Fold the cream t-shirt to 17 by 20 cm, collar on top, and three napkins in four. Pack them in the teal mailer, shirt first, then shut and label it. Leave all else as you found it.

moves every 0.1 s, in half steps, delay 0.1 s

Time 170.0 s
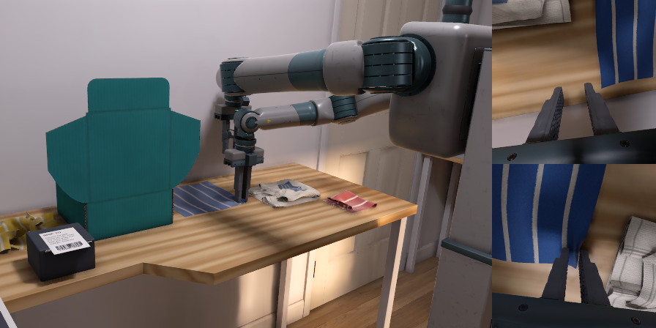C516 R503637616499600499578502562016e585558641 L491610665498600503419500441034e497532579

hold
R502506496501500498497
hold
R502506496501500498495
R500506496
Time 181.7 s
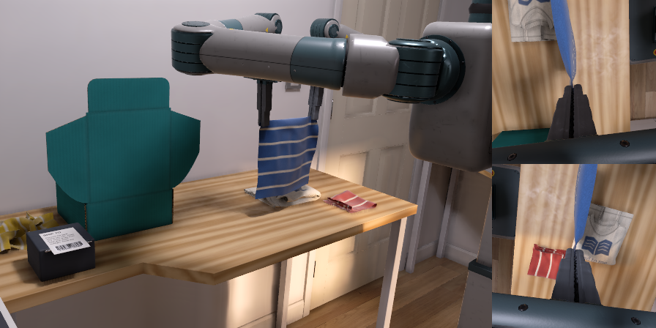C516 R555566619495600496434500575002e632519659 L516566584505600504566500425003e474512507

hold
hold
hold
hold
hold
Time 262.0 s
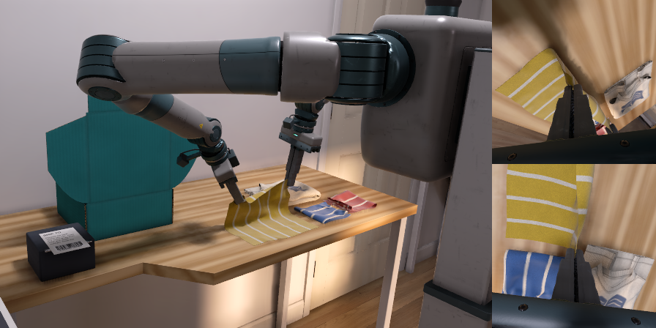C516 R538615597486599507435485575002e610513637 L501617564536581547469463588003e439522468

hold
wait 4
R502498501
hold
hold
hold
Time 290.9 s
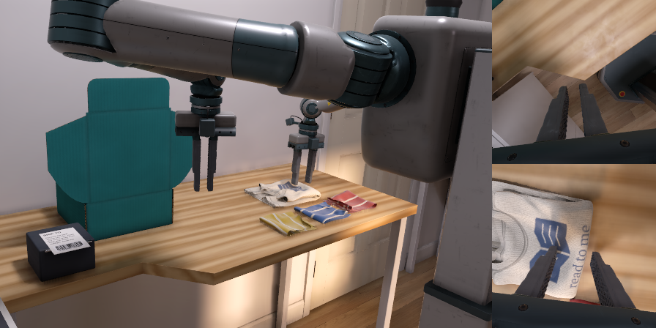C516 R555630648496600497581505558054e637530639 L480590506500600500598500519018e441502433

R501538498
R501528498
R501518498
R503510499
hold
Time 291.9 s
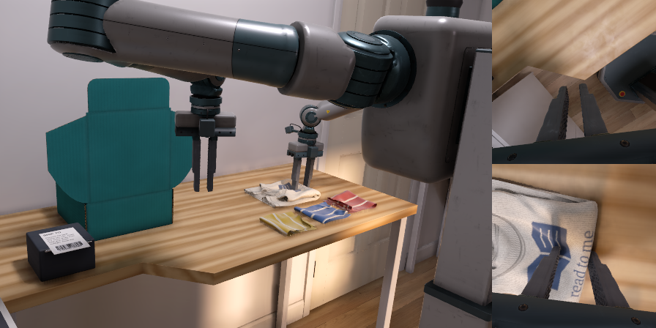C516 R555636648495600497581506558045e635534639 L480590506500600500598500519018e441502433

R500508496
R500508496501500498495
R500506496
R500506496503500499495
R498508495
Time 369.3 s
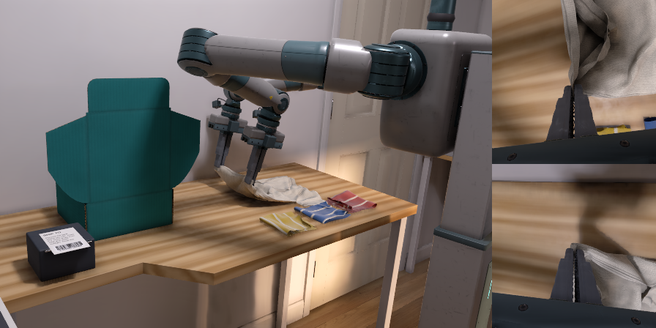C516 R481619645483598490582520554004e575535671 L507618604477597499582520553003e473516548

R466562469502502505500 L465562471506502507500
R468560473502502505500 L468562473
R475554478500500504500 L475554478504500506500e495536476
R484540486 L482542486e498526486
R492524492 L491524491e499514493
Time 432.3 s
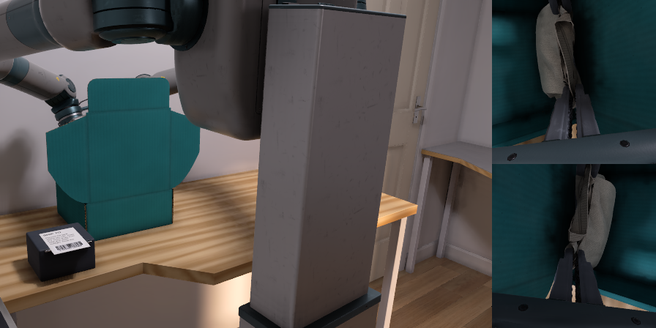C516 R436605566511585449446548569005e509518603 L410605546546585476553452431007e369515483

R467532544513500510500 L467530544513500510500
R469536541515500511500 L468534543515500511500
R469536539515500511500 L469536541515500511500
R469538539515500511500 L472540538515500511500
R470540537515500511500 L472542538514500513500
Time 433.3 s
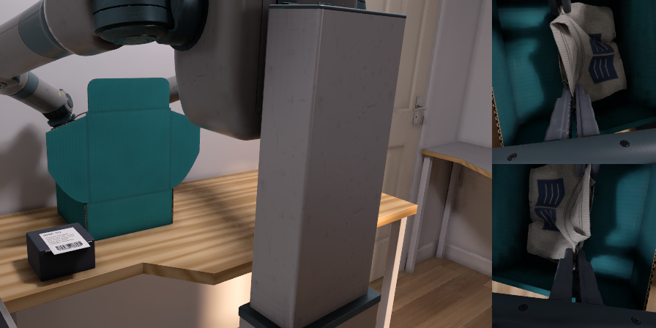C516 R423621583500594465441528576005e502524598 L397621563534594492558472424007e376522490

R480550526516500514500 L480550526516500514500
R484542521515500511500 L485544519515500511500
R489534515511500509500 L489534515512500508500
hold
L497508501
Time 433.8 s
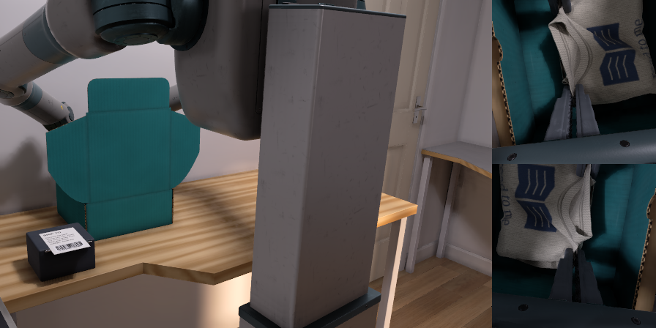C516 R419631588492596474439516578005e501528596 L393631568527596501560484421007e379527491

hold
L501500498501498503500
hold
hold
L502496496500500500500
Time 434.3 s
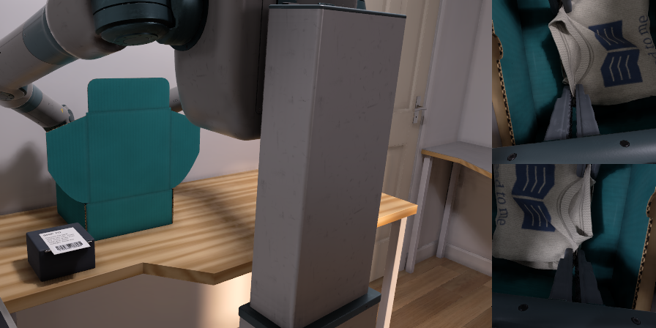C516 R418632589491597475439514578005e501529596 L393632569525597503560486422007e379528491

R501498498502502501510
R501500498502500501505 L501498498500500500503
R500502500502500501505 L500502500502500501512
R499502502504500502507
R498502504 L499502502503500503500
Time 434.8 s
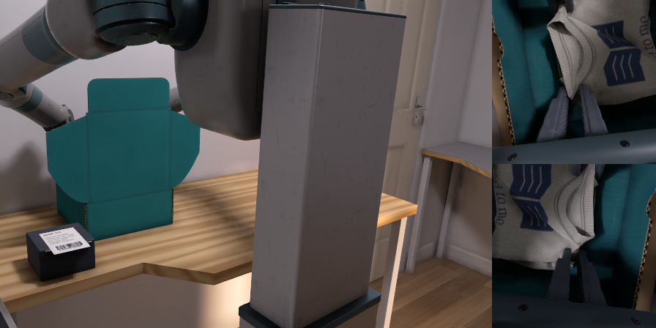C516 R418632589491597476439514578011e501529596 L392632569525597503561486422019e379528491

R495500506506500505497 L495500506506500505500
R490500513510500507491e496494498 L489500515509500509500
R486498518515500511500e497490503 L485498519515500511500
R483498523518500514509 L483498523518500513500e493488497
R482496525519500515500 L480496524521500516500e488486492
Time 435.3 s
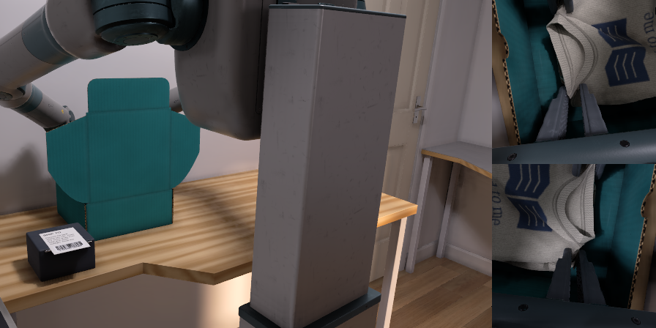C516 R417633591487597481439507579010e501528596 L391633571522597507561492421019e378527490

R483496523521500516500 L483496523521500516500
R486488518518500514500 L486488518518500514500
R491478511 L491478511
R497458503 L498458504
R504436495498500499506 L504436495499500497506
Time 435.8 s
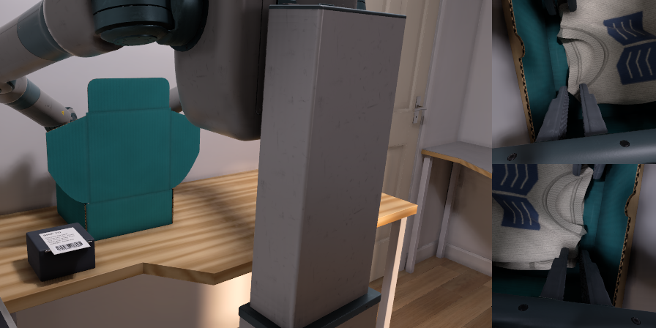C516 R413632595478597493439492579019e503525598 L387632575512597519561508421019e375524488

R514414484494500495500 L514412484494500495500
R521394472491500491512 L521394472491500491505
R529386460487500490500 L530384463487500490500
R535384456485500489500 L534384454485500489500
R536396453485500489500e514438517 L536396453487502490500
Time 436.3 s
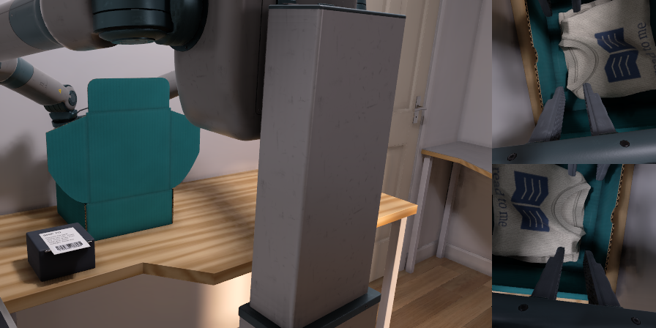C516 R415615592480598490439496579031e507515603 L390615573515598516561504421030e370513485

R535412456489500491500e516448514 L534412454489502491500
R527438464 L527438464
R517464477 L516464479
hold
hold
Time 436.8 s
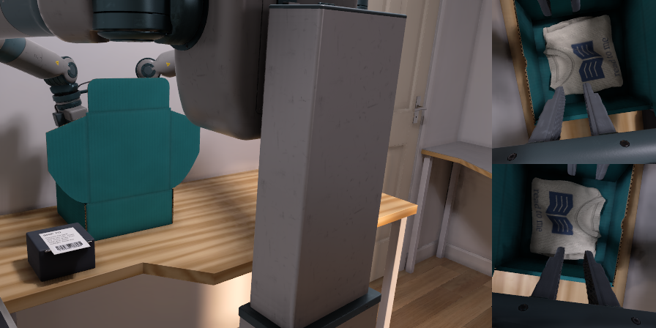C516 R421599585485598484439504579031e511504606 L395599565520597510561496421030e365503480

hold
hold
R505508494496500498500 L505506494498500499500
R507518490495500498493 L509518491497500497494
R509532484493500497500 L512530488494500495500
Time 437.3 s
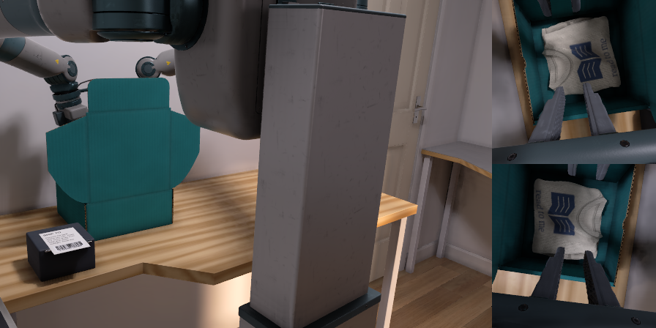C516 R421599584486597483439505579031e511504606 L396599565521597509561495421030e365502480

R508538482491500496496 L513540486492500492492
R509542480489500495500 L515544485491500491500
R511546481489500495495 L516546483491498490494
R511546481489500495500 L516544483491498490500
R511546481489500495500 L516546483491500490500
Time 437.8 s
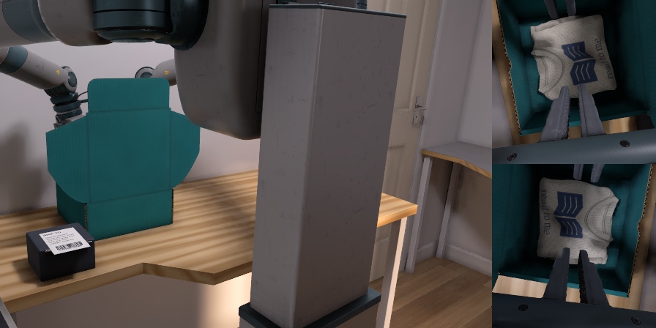C516 R423607581489597476440512579015e510511605 L398607562526597504560487421014e367509482

R510546483489500495500 L515546485492500492500
R510546483489500495500 L513548486494500493500e518536514
R509546484492500494500 L512548488494500493500
R508548486494502495500 L512548488494500493500
R507546485493502497500 L512546488494500495500
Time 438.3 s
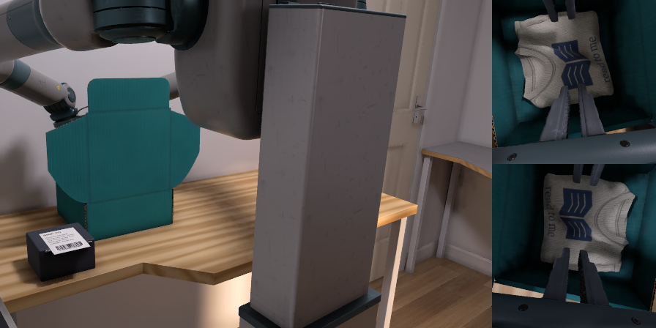C516 R425617578493595469440521577015e508519602 L401617560532595499560479422014e370516483

R509548484493500497500 L512546488494500495500
R509546484495500498500 L512546488495500496500
R512546483495500496500 L513544486495500496500
R521532479495500496500 L521534479495500496500
R529520474494500495500 L529518474494500495500
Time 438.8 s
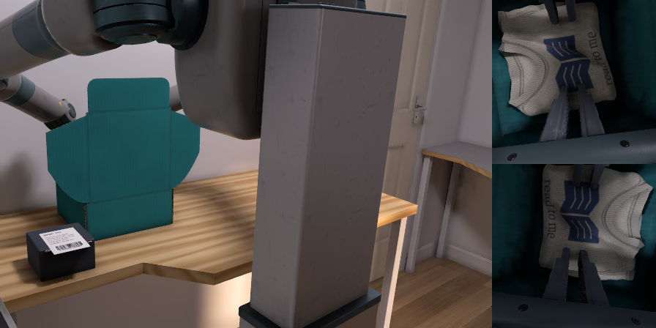C516 R426627575495593464441526576015e507526599 L403627558536593495559474423014e373524485

R531508474 L530508472
R527500479495500498500 L527500479495500496500
R519498487 L517498486
L510498493
hold
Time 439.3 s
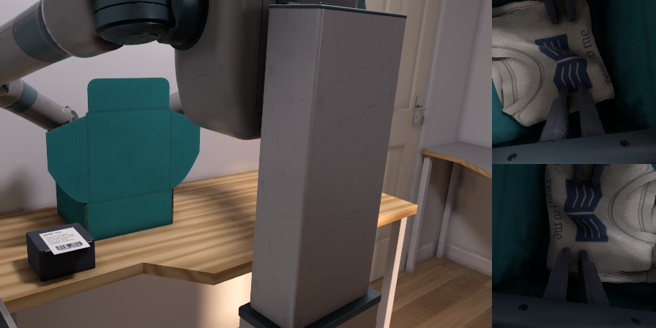C516 R431629571497592461442530575015e509528600 L408629553538592492558469424014e373526484

hold
R501498498
hold
L502494496
R502502496499500497500 L501488498
R504504495497500497500 L499482497
R506504492495500496500 L498476499
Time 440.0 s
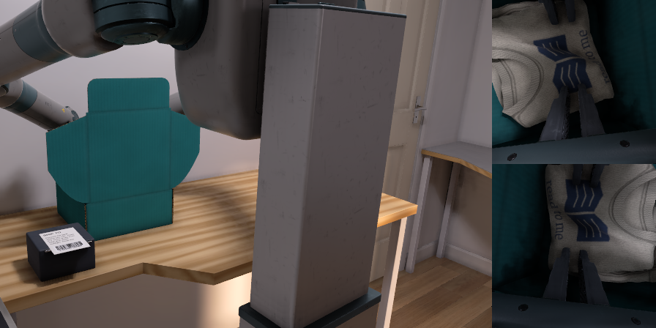C516 R431629571498592461442531575015e509529600 L408629553539592492558469424014e373526484

R512502488494500495500 L496472498
R514498482492500494500 L496470500
R520498480490500493500 L496472500
R521498477491500491500 L497476501
R521498477492500492500 L497480501
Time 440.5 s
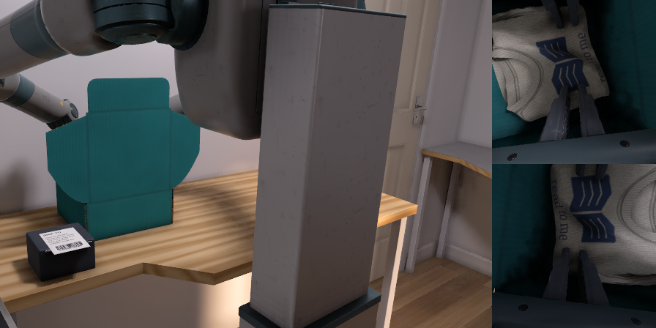C516 R433630569501590456443537574015e509530599 L407624554539592492558469424014e372523483

R517496481494500495500 L498484499
R513496486
L501494498
R504498495
hold
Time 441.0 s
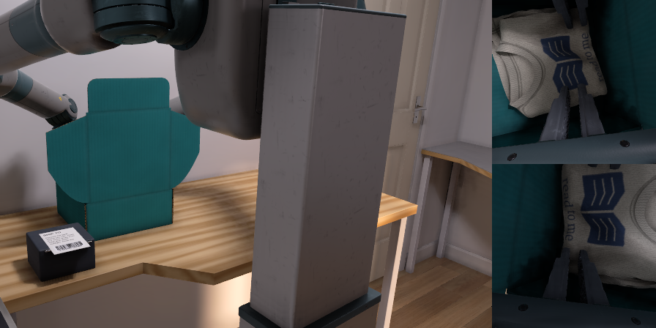C516 R436630566504588452445542572015e510531599 L407621554539592492558469424014e371521483

hold
hold
R499480502 L498494499501500503500
R495458506503500503503e501472512 L495488502503500503512
R489436515508502508500e510452522 L490478502504500506500
R484422521512502512506 L488472501505500509511
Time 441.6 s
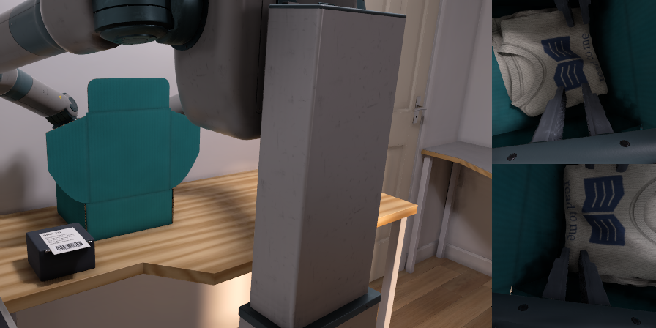C516 R436627566504588453444541572018e510530599 L406620554538592492558470424026e371520483

R481416529516500514500 L487466501506500511500
R480412530516500514503 L485466500506502511511
R479410532516500514500 L483472499506502511500
R478408530515502515500 L484480497506502511512
R479408528515500515500 L485488495503502512500
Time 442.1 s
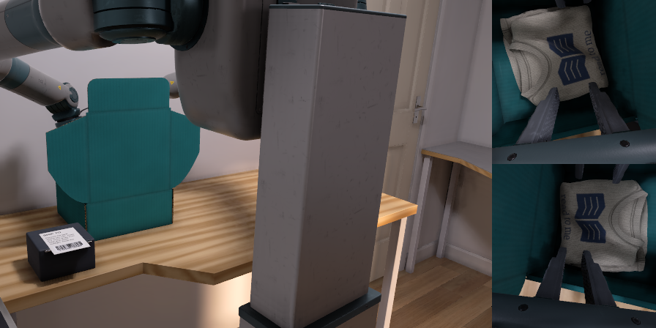C516 R432610572495593462441528576025e514517605 L403615555531595496559478423060e368515481

R481406527513500515506 L484494493501502513513
R483406523514500513500 L483498490500502515500
R483404523514500513504e514438513 L483500490499502517513e504478511
R485404519514500513500e513434510 L483502488501502518500
R486404516516500514503e514438508 L483504488500502520507
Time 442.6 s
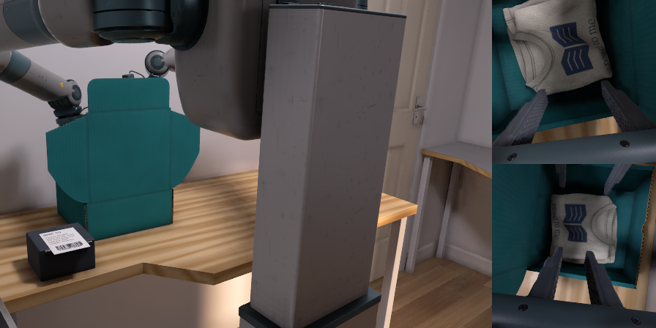C516 R428591578485595472440514579035e518505609 L399614553521598496560484422086e367510481

R490404509514500513500e515440507 L486516487501502518500e506492511
R490404502513500510500 L486530487502502516503
R490420498509500509500 L490538489501502513500
R491440496508500506500 L492538492501500512500
R495464498 L496528494
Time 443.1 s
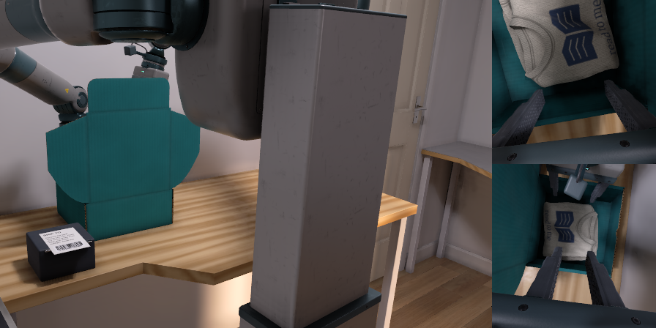C516 R425573580478596481439502579038e522492610 L396619551510599496561491421096e368508483

hold
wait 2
R502498496
hold
L501510498
L500532496501500503500
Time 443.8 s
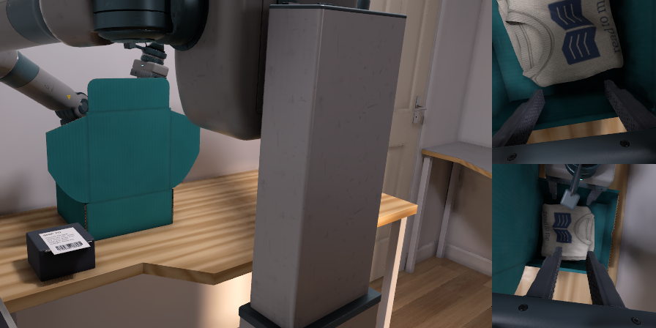C516 R424570580477596482439500579038e522489610 L396622551507600497561493421096e369510484

L500554496
L502566496
L505560498502500501500
L513538501504496500500
L518518504506494496500
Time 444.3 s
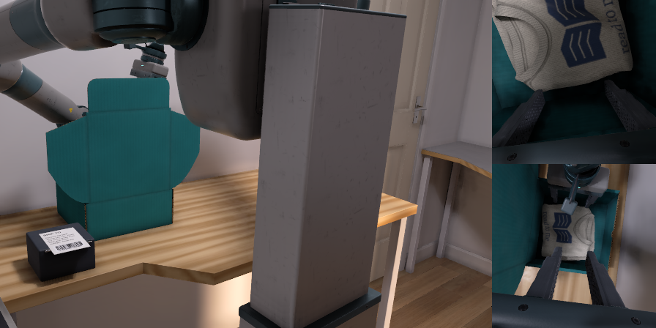C516 R424570580477596482439500579038e522489610 L396632551506600497561494421096e371517485

L523504508508492492500
L524500511508492492500
L523500512508492492500
L519498511
hold
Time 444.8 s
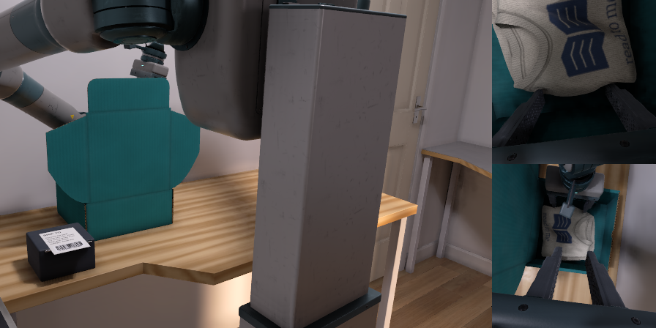C516 R424570579477596482439500579038e522489610 L400634553510599502565495424096e371519484

L504490500
L498478495499500497500
L490456493497500497492
L488430492495502496500
L490428493495504496500
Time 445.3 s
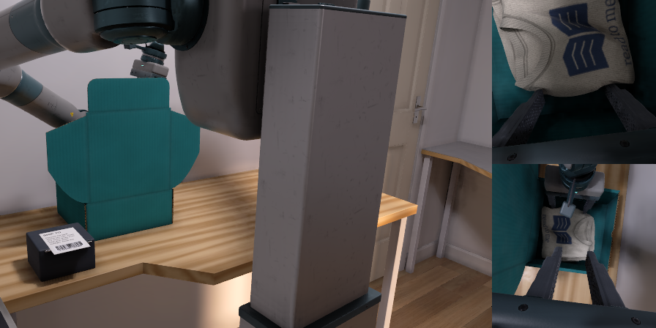C516 R425570580477596482439500579038e522489610 L400632553512599503566494425089e370518483

L495448496
L500474496
R501498498
L501496498500500500503
hold
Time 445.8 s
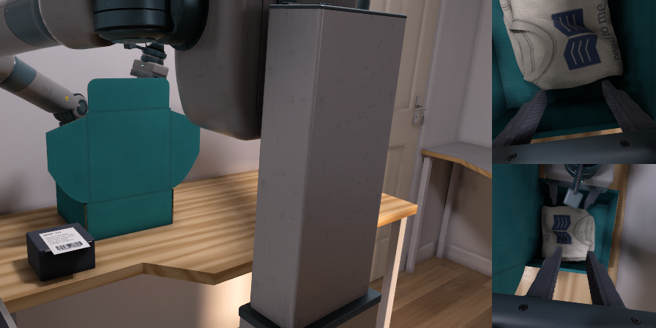C516 R424570580477596482439500579038e522489610 L399623553514599500564491424088e368513482

hold
hold
hold
L498472504501502498495
L494444508503502497487e492466499
L491410516506504496500e485452489
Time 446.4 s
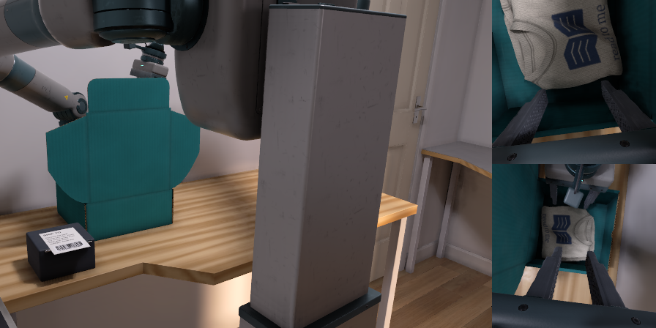C516 R424570580477596482439500579038e522489610 L399621553514599501564491423078e368513481

L492390518509506495490e481442483
L495376520510506493500e480438476
L500370520512504492489e480436476
L507368518514502493500
L511368520514500493489
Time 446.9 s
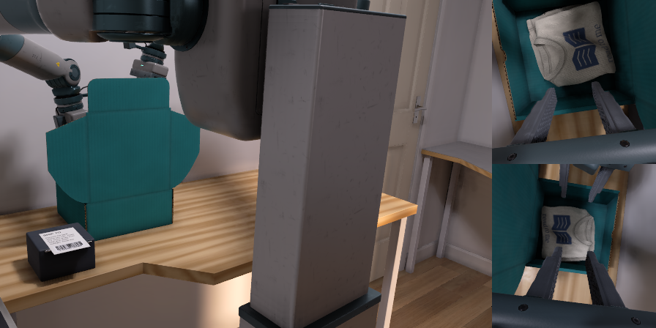C516 R424570580477596482439500579038e522489610 L397598557518598507561494421057e364500477

L517368521514500493500
L523374523515500491494
L528396521512500492500
L526422520510500493500
L520454513506500496500
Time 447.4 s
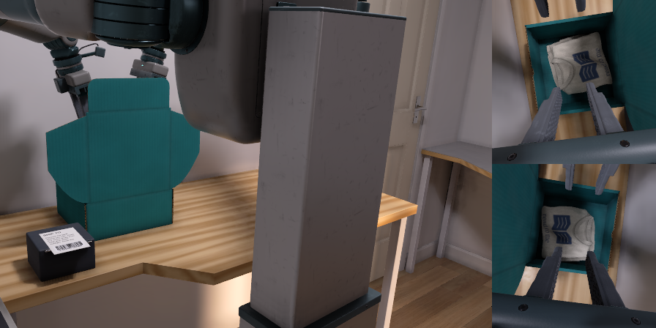C516 R424570579477596482439500579038e522490610 L401574562523596517561499421040e361489472

hold
hold
L503496499
hold
hold
B500497500
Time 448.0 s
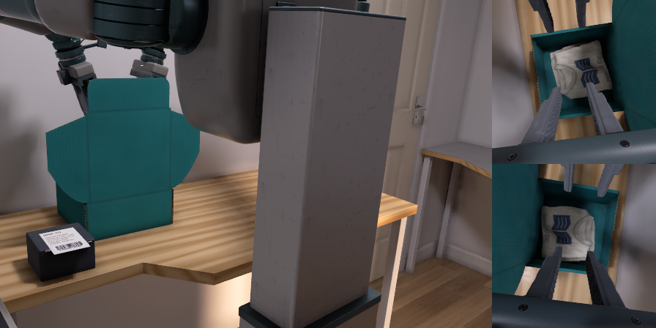C516 R424570580477596482439500579038e522490610 L403570564524595518561500421040e361487472

B500489500
B500477500
B499464500
B499453499
B499445499
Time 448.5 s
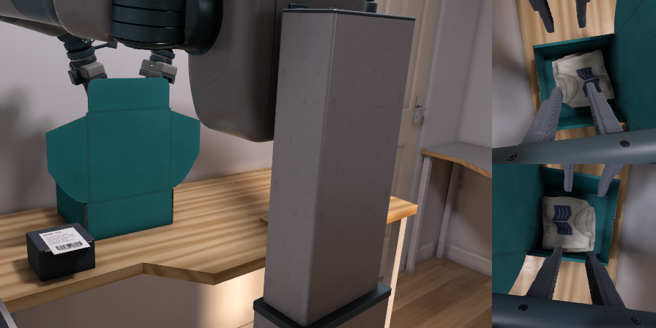C516 R432570586477596483439500579038e529490616 L411570570524595519561500421040e368487478

B499439499
B499436499
B499436499
B499438499
B499441499
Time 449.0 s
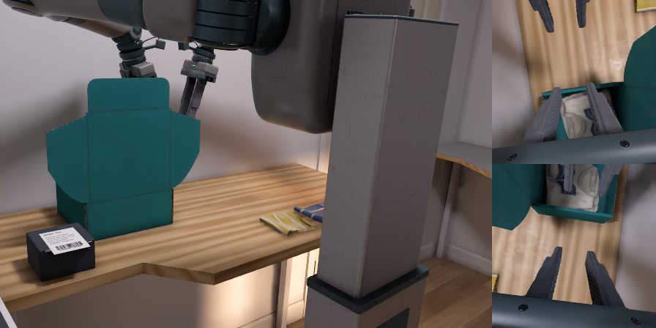C516 R459570609477596482439500580038e554490637 L438570593524595518561500421040e393487499

B499448499
B499457500
B499467500
B500479500
B499491499
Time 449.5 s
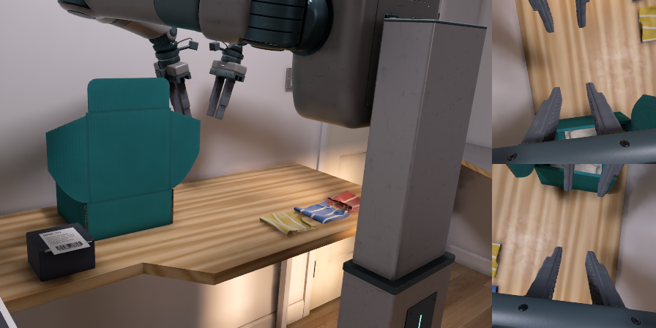C516 R479570625476595482440500580038e574490654 L457570609524596518561500420040e413487516

B493495499
B482491500
B469483501
B459476500
B452472499
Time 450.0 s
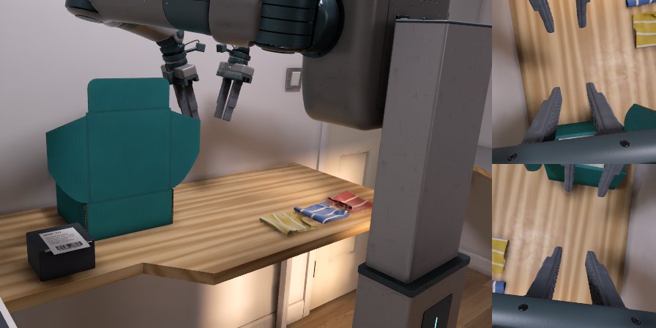C516 R487571621478596482439500580038e584489652 L465571605525595518561499420040e422486514

B449470499
B450471500
B455475500
B464481500
B476487500
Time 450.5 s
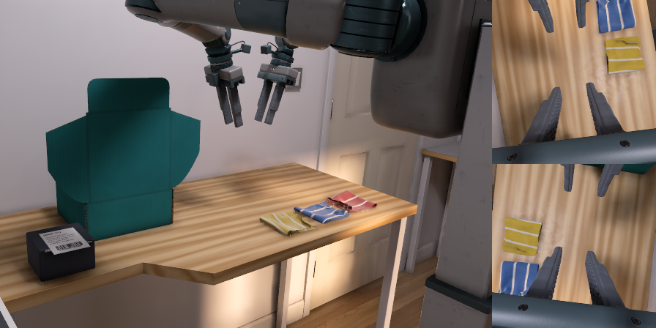C516 R518570612476596482440500580038e613490642 L496570596524595518560500420040e451487505

B489493500
hold
hold
hold
hold
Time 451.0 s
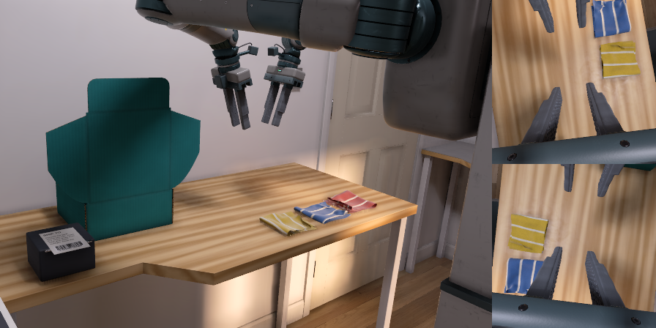C516 R521571611477596482440500580038e619490640 L499571595524595518560500420040e458487503

hold
hold
hold
hold
hold
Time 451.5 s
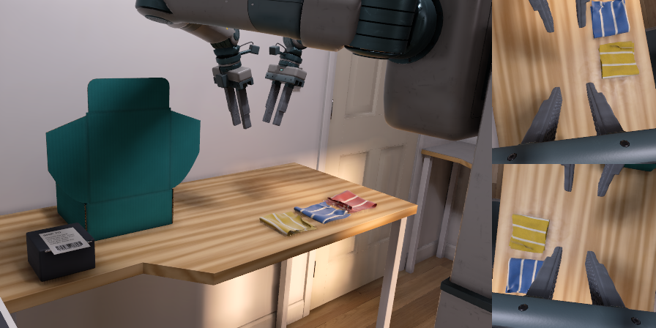C516 R522570610477596483440500580038e620490640 L500570594524595518560500420040e458487503

L501498498
hold
hold
hold
R512520488497502501503 L514522489497498501500
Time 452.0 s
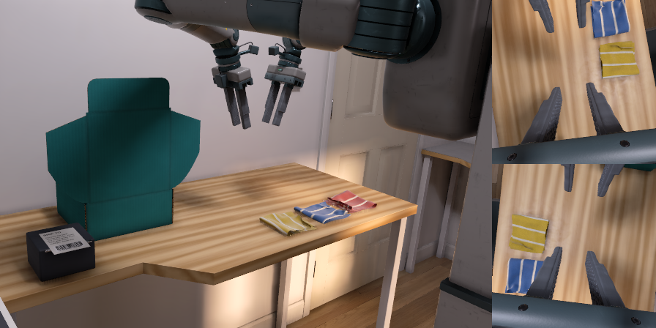C516 R522570610477596482440500580038e620490640 L500570594524595518560500420040e457487503

R525542478495504502500 L527548479497496503500
R539570467492508503500 L543578467494494504500
R548584460491510505500 L552594462494492504500
R551596455489510506500 L556606457491490505500
R551602455488510508500e530552502 L554612456491490505500e515550531
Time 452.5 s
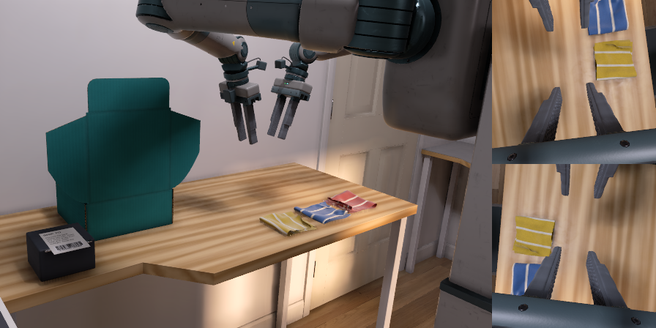C516 R528581605474594480443502582041e624496641 L506582590522596516563499423040e458491504

R546606455488512508500e539574500 L554616458489490504500
R545610459488512508500e543582497 L548620460489488506500
R542614460487512505500e538592493 L543622462488488508500
R539614462488510503500e529586489 L540622465490490509500
R535616465488510503500e522582486 L537624466487490510500
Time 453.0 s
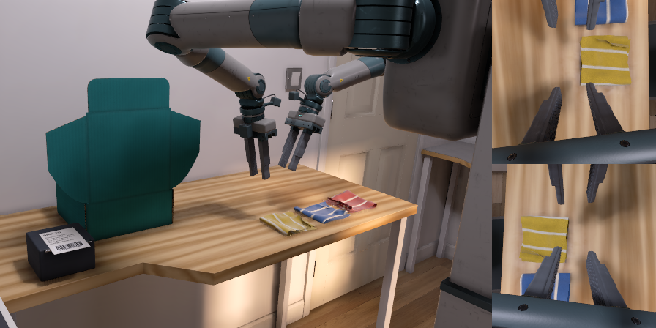C516 R537604597468591474450507586041e633510641 L516607582517598510569495428040e462501511

R530616467489508504500 L532622468487490510500
R523600473490508502500 L525604474489492510500
R517578481493506501500 L517584481492494508500
R509546489 L509566489
L503556493
